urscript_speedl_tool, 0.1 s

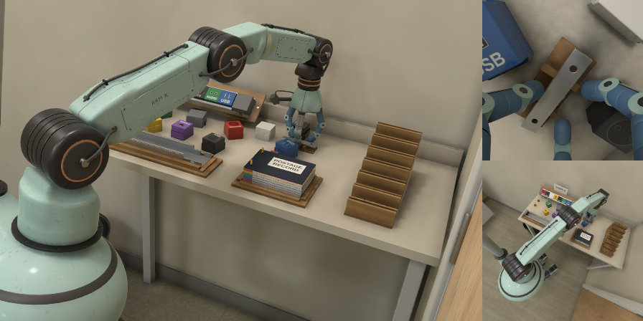R 216 677 1342, -1 100 -3, 33 4 94, 42, tips 0 -29 146, 25 14 146, -25 14 146. Base. Camera 698, 4 49 87, 100 -7 0

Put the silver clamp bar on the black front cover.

speedl(in_tool([0.000, 0.013, 0.004, 0.00, 0.00, 0.00]), a=5)
rq_move(197)
set_thumb([0.000, 0.042, -0.023])
set_index([-0.047, -0.021, -0.025])
set_middle([0.047, -0.021, -0.025])
set_base([0.000, 0.000, 0.00])
